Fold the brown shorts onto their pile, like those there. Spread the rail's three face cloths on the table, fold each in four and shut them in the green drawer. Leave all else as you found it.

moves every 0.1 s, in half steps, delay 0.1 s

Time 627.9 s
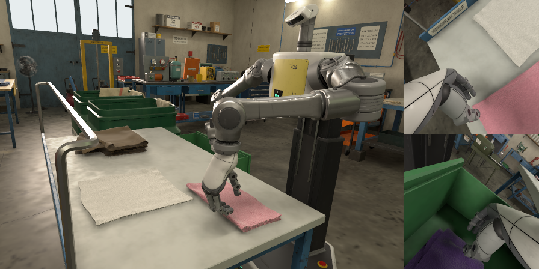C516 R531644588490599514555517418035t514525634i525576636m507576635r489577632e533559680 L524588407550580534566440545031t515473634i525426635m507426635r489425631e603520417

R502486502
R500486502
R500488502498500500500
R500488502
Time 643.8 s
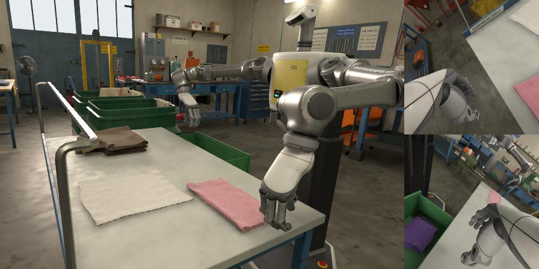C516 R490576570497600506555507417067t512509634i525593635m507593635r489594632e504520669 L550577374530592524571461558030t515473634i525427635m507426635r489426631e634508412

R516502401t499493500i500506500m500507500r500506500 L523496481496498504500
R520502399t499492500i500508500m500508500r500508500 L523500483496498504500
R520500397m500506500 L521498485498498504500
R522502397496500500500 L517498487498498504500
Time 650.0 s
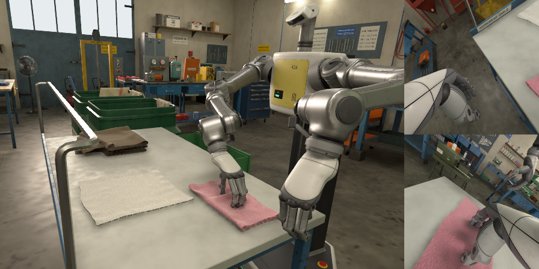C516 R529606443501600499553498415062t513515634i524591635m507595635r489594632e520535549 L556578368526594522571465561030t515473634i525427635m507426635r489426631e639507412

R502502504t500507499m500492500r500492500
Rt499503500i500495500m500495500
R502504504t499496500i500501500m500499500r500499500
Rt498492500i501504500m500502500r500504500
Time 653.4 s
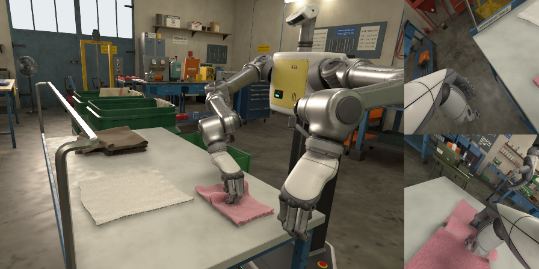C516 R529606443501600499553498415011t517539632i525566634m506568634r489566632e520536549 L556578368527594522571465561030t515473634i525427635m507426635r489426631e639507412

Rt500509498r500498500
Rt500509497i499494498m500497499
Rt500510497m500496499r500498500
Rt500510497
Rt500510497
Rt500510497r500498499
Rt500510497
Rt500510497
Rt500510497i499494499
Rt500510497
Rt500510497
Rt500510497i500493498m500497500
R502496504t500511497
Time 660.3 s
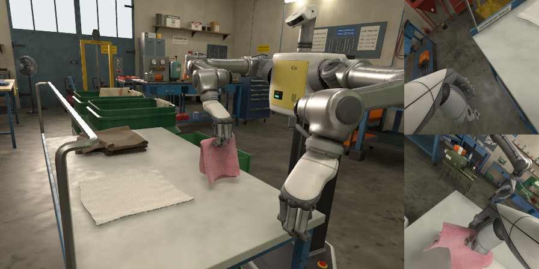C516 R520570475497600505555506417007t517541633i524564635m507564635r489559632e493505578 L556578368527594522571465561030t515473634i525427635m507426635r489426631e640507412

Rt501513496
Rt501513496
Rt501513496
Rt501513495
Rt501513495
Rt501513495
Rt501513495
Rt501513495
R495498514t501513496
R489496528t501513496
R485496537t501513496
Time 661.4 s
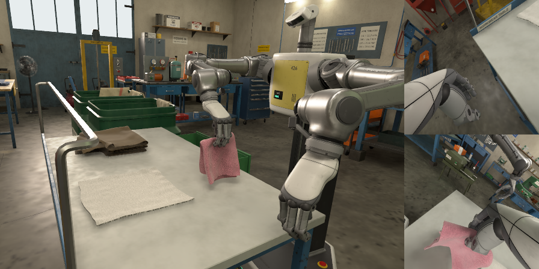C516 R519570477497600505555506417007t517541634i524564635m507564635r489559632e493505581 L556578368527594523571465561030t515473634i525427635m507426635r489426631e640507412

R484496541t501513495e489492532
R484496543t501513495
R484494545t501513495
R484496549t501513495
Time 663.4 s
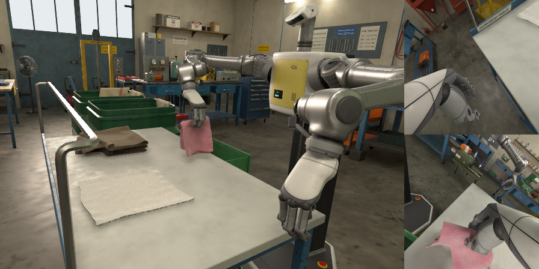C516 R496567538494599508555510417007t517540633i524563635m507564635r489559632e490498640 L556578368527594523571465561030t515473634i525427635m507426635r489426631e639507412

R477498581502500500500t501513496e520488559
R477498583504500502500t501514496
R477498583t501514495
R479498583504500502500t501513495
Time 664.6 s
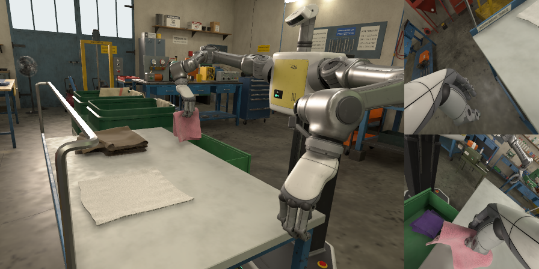C516 R483567592490599513555516418007t517540634i524563635m507564635r489559632e511489677 L556578368527594522571465561030t515473634i525427635m507426635r489426631e639507412

R487498588506500502500t501514495
R489498586t501514495
R489500586504500502500t501514495
R491500588506498502500t501514496
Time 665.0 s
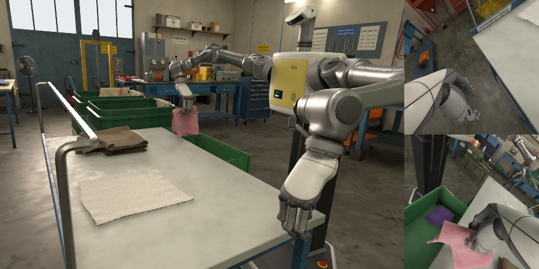C516 R480567607489598515554519418007t517540634i524563635m507564635r489559632e518487684 L556578368527594522571465561030t515473634i525427635m507426635r489426631e639507412

R492502590506500504500t501514496
R496506592506500502500t501514495
R496510594506500502500t501514495m499495499r500499500
R498512592506500502500t501514495
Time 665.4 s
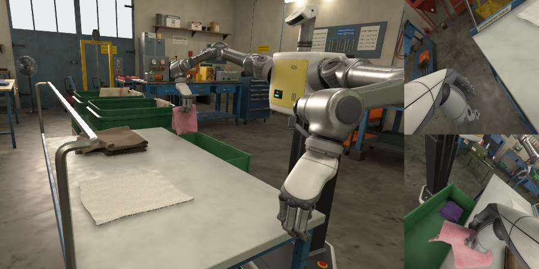C516 R478569629487597519554523419007t517541634i524563635m507564635r489559632e529484692 L556577368527594522571465561030t515473634i525427635m507426635r489426631e639507412

R500514588506500504500t501514495
R503516582506500504500t501514495i499491497
R505520572506500504500t501514495
R508522560506500502500t501514495
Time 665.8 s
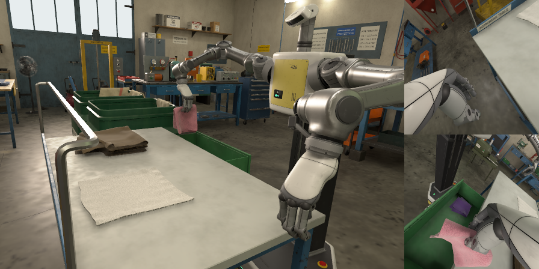C516 R478573646484596522553527420007t517540634i524563635m506563635r489559632e536481695 L556577368527594522571465561030t515473634i525427635m507426635r489426631e639507412

R508524550506500502500t501515495
R508536542504500502500t501515494
R508548538504500504500t501515494r500499499
R511558534504500504500t501515494
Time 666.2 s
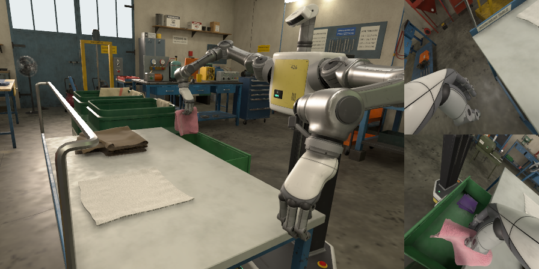C516 R479580656483595525553530421007t517540634i524563635m506563635r489559632e538481697 L556577368527594522571465561030t515473634i525427635m507426635r489426631e639507412

R511566528504500502500t501515495
R509568520504500502500t501515495
R507566514504500502500t501515495
R506560510504500504500t501515495
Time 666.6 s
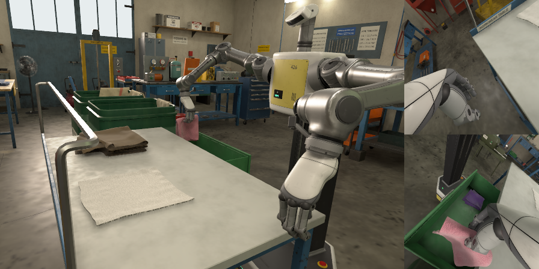C516 R481595661482594528552533421007t517540634i524563635m506563635r489558631e535486696 L556577368527594522571465561030t515473634i525427635m507426635r489426631e639507412

R506556504t501515495e476524491
R506552502502498502500t501515495e474524489
R504550500502498502500t501515495e478524491
R504548500502500502500t501515495e482526493
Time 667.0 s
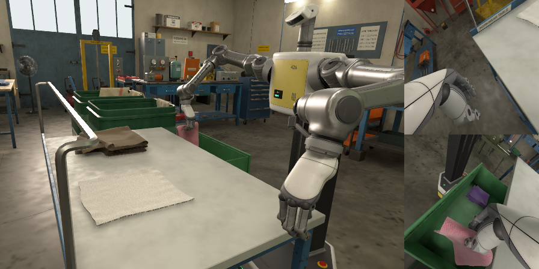C516 R481606661481594529552535422007t517540634i524563635m506563635r489558631e531491695 L556577368527594522571465561030t515473634i525427635m507426635r489426631e639507412

R504546500502500502500t501515495e480526491
R504546500502500502500t501515495
R504542500502500502500t501515495
R504540500502500502500t501515495
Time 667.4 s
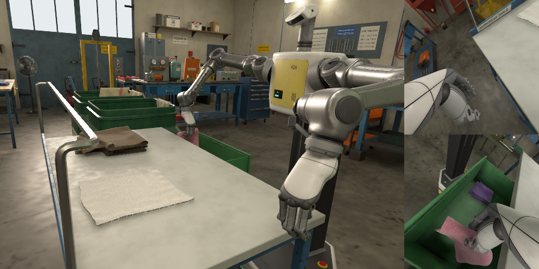C516 R482616661480593531552536423007t517540634i524563635m506563635r489558631e527496693 L556577368527594522571465561030t515473634i525427635m507426635r489426631e639507412

R504536498t501515495
R502524498t501515495
Rt501515495
Rt501515494
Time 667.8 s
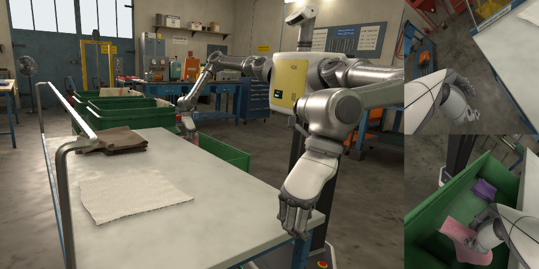C516 R482622661480593531552537423007t517540634i524563635m506563635r489558631e525500692 L556577368527594522571465561030t515473634i525427635m507426635r489426631e639507412

Rt501515494
Rt501515495
Rt501515495
Rt501515495
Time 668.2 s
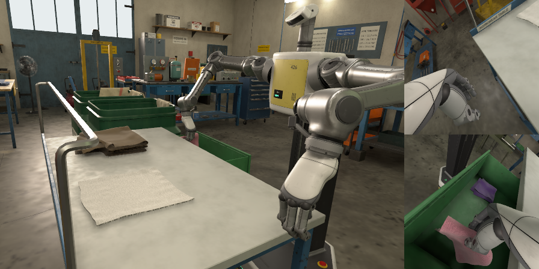C516 R482622661479593531552537423007t517540634i524563635m506563635r489558631e525499692 L556577368527594522571465561030t515473634i525427635m507426635r489426631e639507412

R502500498t501515495
Rt501515495
Rt501515495
Rt501515495
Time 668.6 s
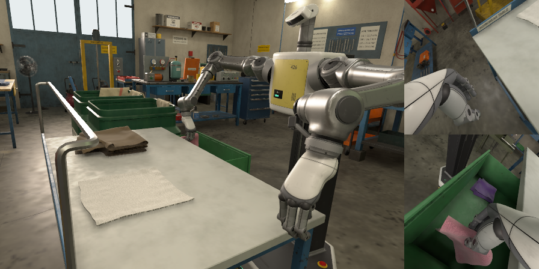C516 R482622661480593531552537423007t517540634i524563635m506563635r489558631e525500692 L556577368527594522571465561030t515473634i525427635m507426635r489426631e639507412

Rt501515495
Rt501515495
Rt501515495
Rt501515495
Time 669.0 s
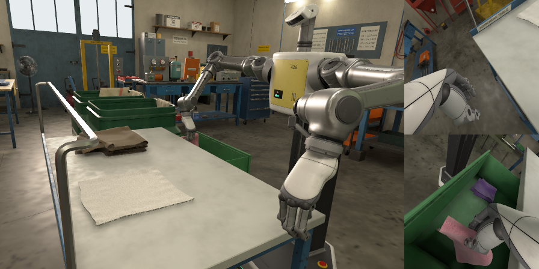C516 R482622661479593531552537423007t517540634i524563635m506563635r489558631e525500692 L556577368527594522571465561030t515473634i525427635m507426635r489426631e639507412

Rt501515495
Rt501515495
Rt501515495
Rt501515495
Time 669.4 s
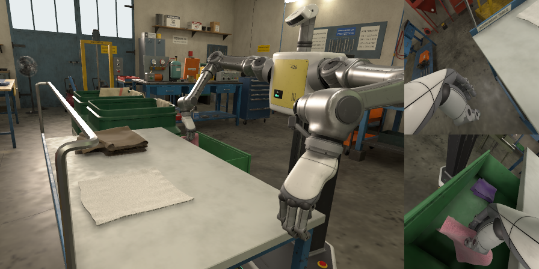C516 R482622661479593531552537423007t517540634i524563635m506563635r489558631e525500692 L556577368527594522571465561030t515473634i525427635m507426635r489426631e639507412

Rt501515495
Rt501515495
Rt501515495
Rt501515495
R502502500t501515495
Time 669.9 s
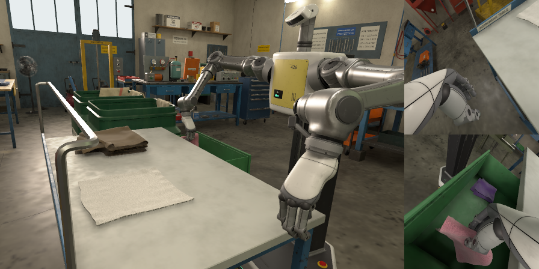C516 R482622661479593531552537423007t517540634i524563635m506563635r489558631e525500692 L556577368527594522571465561030t515473634i525427635m507426635r489426631e639507412

R504508498502500502500t501515495
R506514494t501515495
R506518492504500502500t501515495
R506518492504500504500t501515495
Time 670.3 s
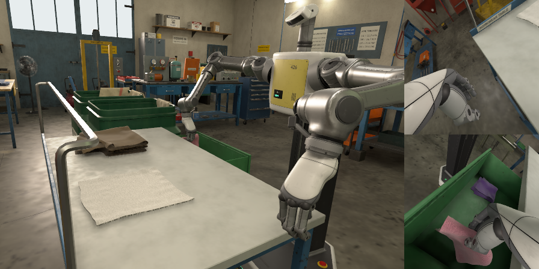C516 R482624660479592532551538423007t517540634i524563635m506563635r489558631e524502692 L556577368527594522571465561030t515473634i525427635m507426635r489426631e639507412

R508518492504500504500t501515495
R510516488504500504500t501515495
R511514486t501515495
R513512484504500502500t501515495
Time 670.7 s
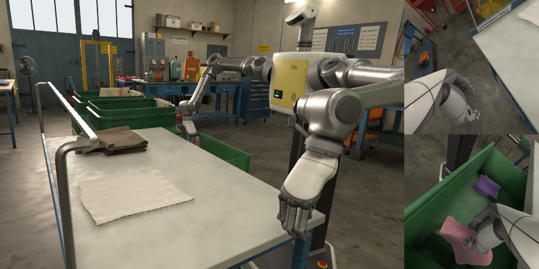C516 R484628658477591535550542424007t517540634i524563635m506563635r489558631e523504691 L556577368527594522571465561030t515473634i525427635m507426635r489426631e639507412

R515510483504500504500t501515495
R517508479504500504500t501515495
R519506477504500504500t501515495
R521506473504498504500t501515495
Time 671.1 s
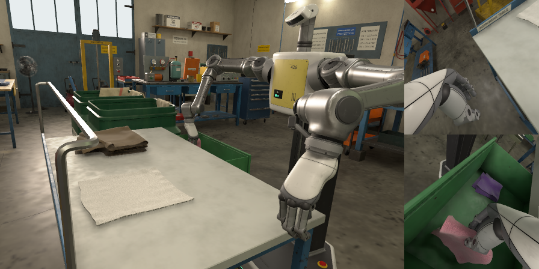C516 R486630654475589538549545426007t517540634i524562635m506563635r489558631e523506691 L556577368527594522571465561030t515473634i525427635m507426635r489426631e639507412

R521506471504498504500t501515495
R521506469506500504500t501515495
R523506469t501515495
R523506469504500504500t501516495e488516490
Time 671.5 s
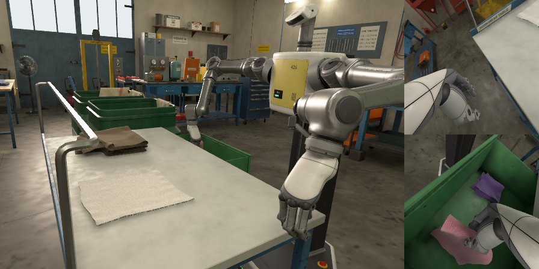C516 R490632648473587540549549427007t517539634i524562635m506562635r489558631e522508690 L556577368527594522571465561030t515473634i525427635m507426635r489426631e639507412

R521508469504500504500t501516495
R519508471506500504500t501516494
R523510473506500502500t501516494m500496498r500499500
R521512473504500504500t501516494i499491497
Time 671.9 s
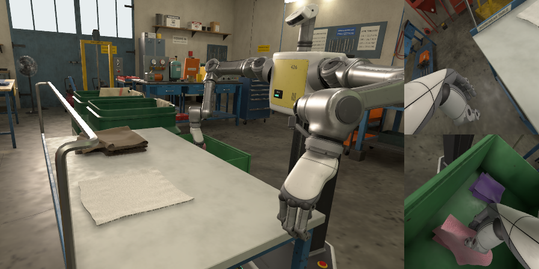C516 R495633641470585544547553429006t517540634i524562635m506562635r489558631e520513688 L556577368527594522571465561030t515473634i525427635m507426635r489426631e639507412

R521514475504500504500t501516494
R521516473504498504500t501516495i499491498
R519516473506498502500t501516495
R519516475506500502500t501516495
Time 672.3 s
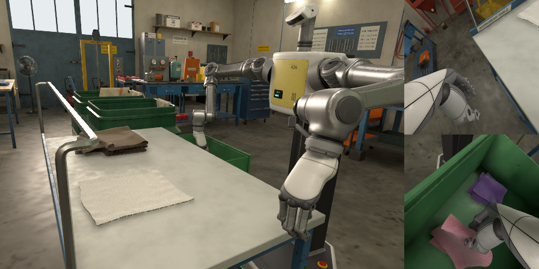C516 R499637636468583546546556431006t517539634i524562635m506562635r489558631e519520686 L556577368527594522571465561030t515473634i525427635m507426635r489426631e639507412

R517514477t502517494i499491497m500495499r500499500
R517514479502500504500t502517494
R517516479t502517494
R517516481502500502500t502517494m500495498r500498500
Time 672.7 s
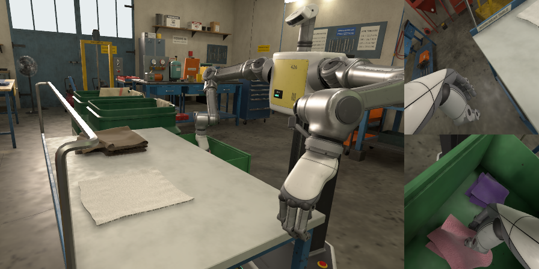C516 R502640631467581549545559433006t517539635i525562635m506562635r489557631e518526684 L556578368527594522571465561030t515473634i525427635m507426635r489426631e639507412

R515516483504500502500t502517494
R513514484t502517494
R513514484t502517494
R513514486t502517494
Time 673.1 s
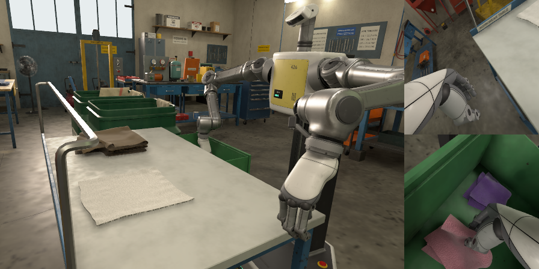C516 R505643627466579550544561434006t517539635i525561635m506562635r489556632e517531681 L556578368527594522571465561030t515473634i525427635m507426635r489426631e639507412

R512514488502500502500t502517494
R510512488t502517494
R508510490t502517494
R506508492t502517494
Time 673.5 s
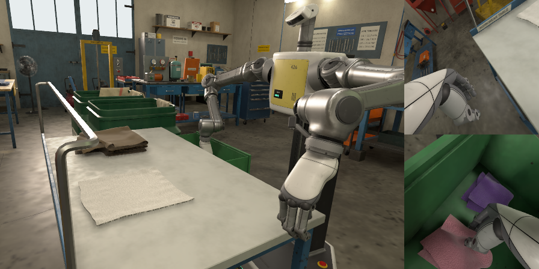C516 R507646624466579551543562434006t517539635i525561635m506562635r489556632e517534680 L556577368527594522571465561030t515473634i525427635m507426635r489426631e639507412

Rt502517494
Rt502517494
Rt502517494
Rt502517494
R502500500t502517494
R504504496502500500500t502517494
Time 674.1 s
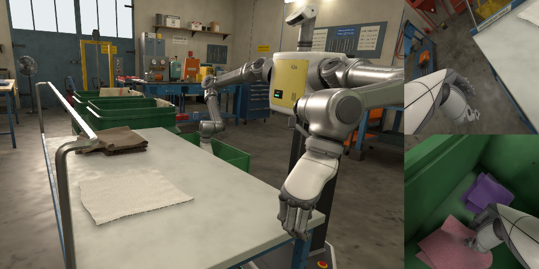C516 R507647623465579551543562434006t517539635i525561635m506562635r489556632e517536679 L556578368527594522571465561030t515473634i525427635m507426635r489426631e639507412

R506508492t502517494
R508510490502500502500t502517494
R510512488502500502500t502517494
R510512488504498502500t502517494
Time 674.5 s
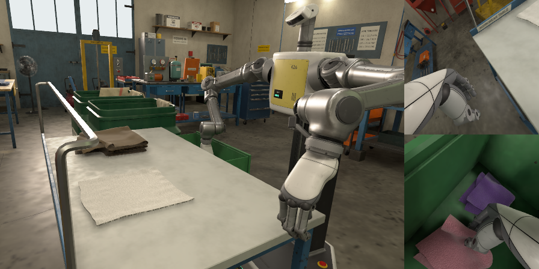C516 R508649622465578552543563435006t517539635i525561635m506562635r489556632e516539677 L556578368527594522571465561030t515473634i525427635m507426635r489426631e639507412

R508510488t502517494
R508508492502500500500t502517494
R506506494t502517494
Rt502517494
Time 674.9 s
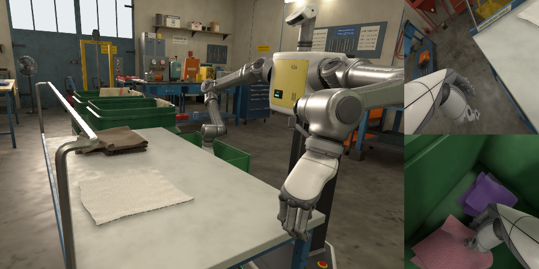C516 R510651619465577554543564436006t517539635i525561635m506562635r489556632e516543675 L556578368527594522571465561030t515473634i525427635m507426635r489426631e639507412

Rt502517494
Rt502517494
Rt502517494
Rt502516494r500501500
R500498504t501509497i499496499m500499500r500504500
R498496506t500501499i500501500m500501500r500507500
R498494506t499495499i500506500m500506500r500508499
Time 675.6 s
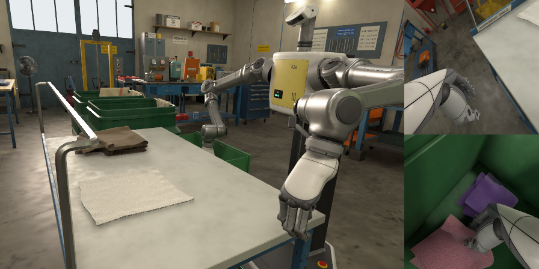C516 R510651619465577554543564436007t516538635i525562635m506562635r489558632e516542675 L556578368527594522571465561030t515473634i525427635m507426635r489426631e639507412

R498492506t500499500i500502500m500502500r500505500
R498492508t499496500i500505500m500505500r500506500
R496494508t500498500i500502500m500502500r500503500
R496494506t499494499i500506499m500505500r500506500
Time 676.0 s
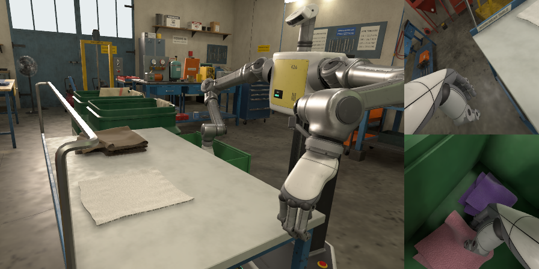C516 R509650621465577554543564436018t516534635i525568636m506568635r489567631e516541676 L556578368527594522571465561030t515473634i525427635m507426635r489426631e639507412

R498494506t499493500i500507500m500507500r500508500
Rt499492500i500508500m500508500r500509500
R502498500498500500500t499495500
R506498494494500498500i500502500
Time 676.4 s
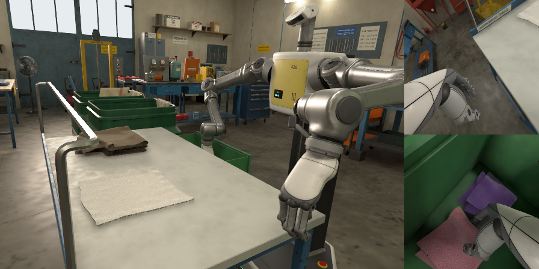C516 R509649621465577553543564436032t515527634i525575635m506575635r489575631e516540676 L556578368527594522571465561030t515473634i525427635m507426635r489426631e639507412

R508498490492500496500
R510498488488500494500
R511498486488500492500
R510498488486500491500
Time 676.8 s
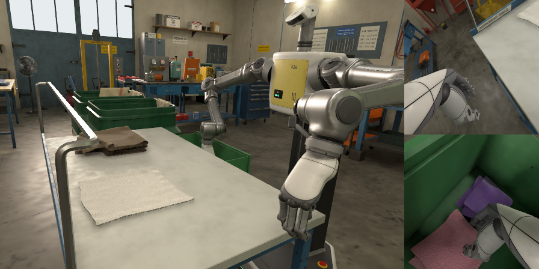C516 R511649618468582548546557432035t514525634i525576635m506576635r489577631e517539677 L556578368527594522571465561030t515473634i525427635m507426635r489426631e639507412

R511496486486500491500
R513496486484500489500
R513494484484500489500
R513492482482500489500
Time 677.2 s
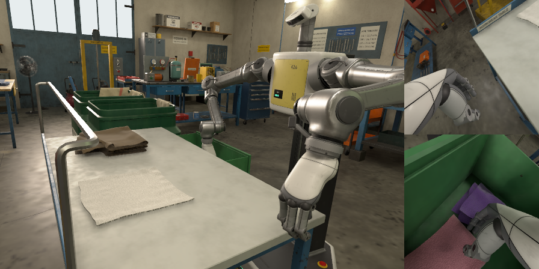C516 R513649615473588540549548427035t514525634i525576635m506576635r489577631e517537679 L556578368527594522571465561030t515473634i525427635m507426635r489426631e639507412

R513490482482500489500
R511488486482500489500
R506482492482500487500
R500470498482502487500
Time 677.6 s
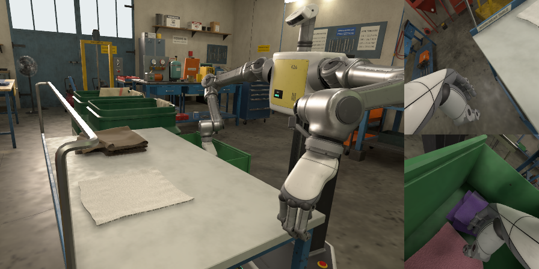C516 R516646611482595527553533422035t514525634i525576635m506576635r489577631e517533680 L556578368527594522571465561030t515473634i525427635m507426635r489426631e639507412

R496456506484502489500
R494444510488500492500
R494438512490500494500
R492440512
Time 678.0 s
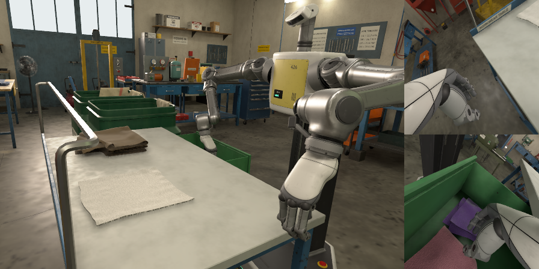C516 R515636612487598518554522419035t514525634i525576635m506576635r489577631e517521684 L556577368527594522571465561030t515473634i525427635m507426635r489426631e639507412

R489446514
R489450516e500454504
R487452518
R485454519
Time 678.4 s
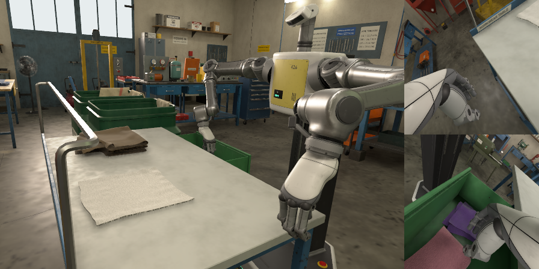C516 R512625615488598517554521418035t514525634i525576635m506576635r489577631e518510686 L556578368527594522571465561030t515473634i525427635m507426635r489426631e639507412

R487456520
R487460520
R485464521
R485466521
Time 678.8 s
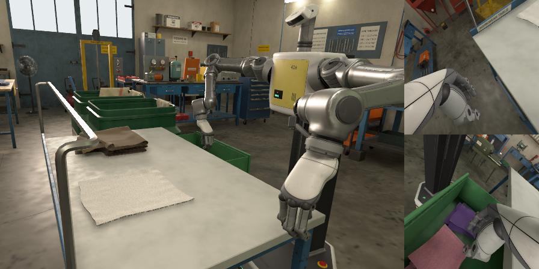C516 R509616619488598517554521418035t514525634i525576635m506576635r489577631e521502689 L556577368527594522571465561030t515473634i525427635m507426635r489426631e639507412

R485468519
R487470520
R489478516
R496490508
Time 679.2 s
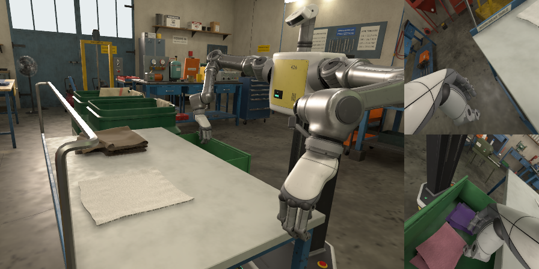C516 R506610622488598517554521418035t514525634i525576635m506576635r489577631e524497691 L556577368527594522571465561030t515473634i525427635m507426635r489426631e639507412

hold
hold
R502498502
R502496502t500499500i500501500m500501500r500501500 Li500499500m500499500r500499500
R496484508t499496500i500504500m500504500r500504500 L498496506498500502500t499504500i500495500m500495500r500495500
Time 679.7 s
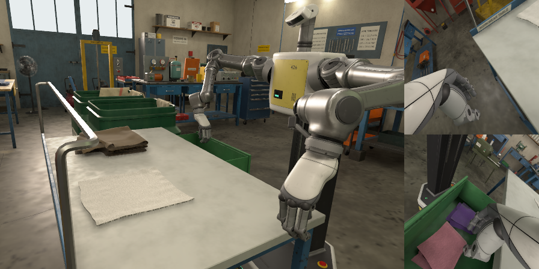C516 R506610623488598517554521418035t514525634i525576635m506577635r489577631e524497691 L556577368527594522571465561030t515473634i525427635m507426635r489426631e639507412

R489470514500504498500 L494494510t499506500i500493500m500493500r500494500
R485460517498506498500 L489494514498502502500r500495500
R485456517498508498500 L487494514498502504500
R481454515498508498500 L485494515
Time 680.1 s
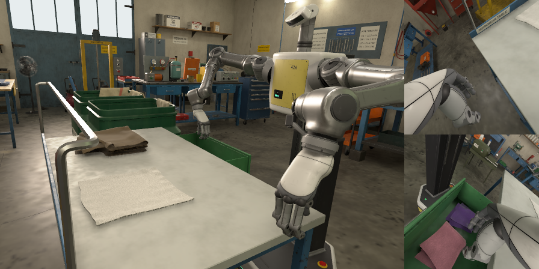C516 R503603626490598517551520416042t514522634i525580635m506580635r489581631e528491693 L553577370525595521573468561042t514478634i525420635m507420635r489420631e639507412

R480452511498510498500 L485494517498500504500
R480452507498510498500 L481492519
R480452503498512498500 L481492519498502502500
R480452495498514498500 L479492521498502504500
